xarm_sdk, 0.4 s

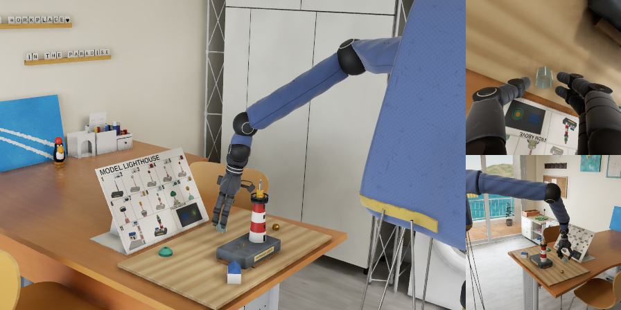R 903 -200 63, 17 10 -98, -50 87 0, 48, tips 0 -35 177, 15 35 178, -15 35 178. Base. Camera -431 1226 834, 65 -71 -26, -73 -68 4
arm.set_servo_cartesian([902.6, -200.1, 62.8, 179.9, 11.4, -150.1])
arm.set_gripper_position(267)
arm.move_thumb(0.0, -35.4, 176.6)
arm.move_index(15.2, 34.6, 178.3)
arm.move_middle(-15.2, 35.3, 178.1)
base.move(0.0, 0.0, 0.0)

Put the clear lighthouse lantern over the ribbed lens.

arm.set_servo_cartesian([902.9, -200.8, 55.7, 180.0, 11.5, -150.1])
arm.set_gripper_position(249)
arm.move_thumb(0.0, -34.6, 176.3)
arm.move_index(15.2, 32.6, 177.5)
arm.move_middle(-15.2, 32.8, 177.6)
